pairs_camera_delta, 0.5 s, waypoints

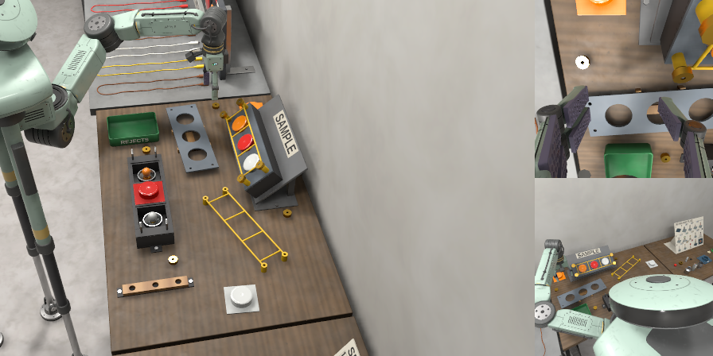R -179 -293 2124, -7 72 69, 22 68 -70, 77. Base. Camera 1423, 6 -72 -70

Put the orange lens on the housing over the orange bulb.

position x=+109 y=-24 z=+58 rotation rx=+0.5 ry=+0.4 rz=-0.4 | base forward=+0 left=+0 turn_left=+0.0
